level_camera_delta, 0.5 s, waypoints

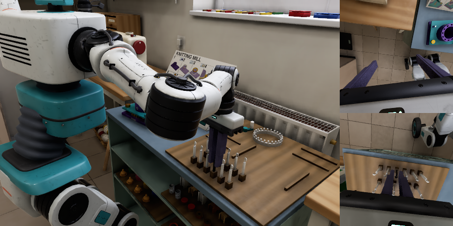R 144 444 640, 0 100 0, -59 0 80, 15. L -388 229 1255, 0 100 0, 79 0 -61, 128. Base. Camera 1236, 1 41 91, 100 -1 0

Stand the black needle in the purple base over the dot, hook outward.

R500500500500500500485 L500500500 B500500500
